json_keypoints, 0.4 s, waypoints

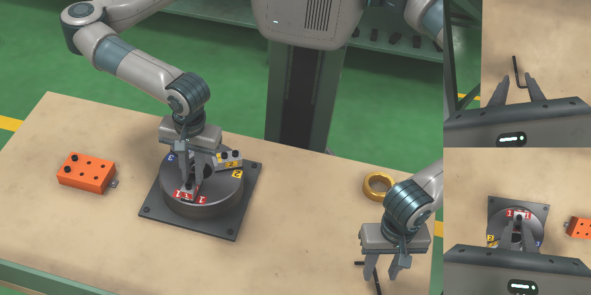R 610 -141 132, 0 -1 -100, -1 -100 1, 21. L 681 315 44, 0 0 -100, 32 -95 0, 44. Base. Camera 1360 174 1137, -63 -21 -75, -30 95 -1
{"right": {"points": [609.8, -139.8, 252.0, 609.9, -120.1, 131.9, 609.5, -161.2, 132.1]}, "left": {"points": [681.0, 314.1, 163.9, 690.6, 284.2, 43.8, 670.5, 344.8, 44.1]}, "base": [0.0, 0.0, 0.000]}

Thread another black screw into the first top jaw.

{"right": {"points": [618.2, -153.5, 252.4, 618.2, -134.1, 132.4, 618.0, -173.1, 132.4]}, "left": {"points": [678.7, 316.8, 164.8, 688.6, 286.7, 44.7, 668.5, 347.3, 44.9]}, "base": [-0.5, 0.8, 0.004]}
